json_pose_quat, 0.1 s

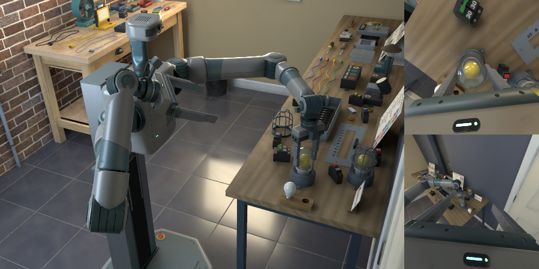R 423 -247 556, 62 65 -43, 62 -75 -23, 128. L 655 207 104, 0 0 -100, 63 78 0, 79. Base. Camera 883 -1272 1155, -36 77 -53, 92 40 -4
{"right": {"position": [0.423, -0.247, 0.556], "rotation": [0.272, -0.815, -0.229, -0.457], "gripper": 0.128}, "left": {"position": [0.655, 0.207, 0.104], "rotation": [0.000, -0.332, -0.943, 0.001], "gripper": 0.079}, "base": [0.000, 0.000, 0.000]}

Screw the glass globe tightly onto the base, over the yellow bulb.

{"right": {"position": [0.422, -0.247, 0.556], "rotation": [0.271, -0.815, -0.229, -0.458]}, "left": {"position": [0.655, 0.207, 0.105], "rotation": [0.001, -0.333, -0.943, 0.001], "gripper": 0.070}}
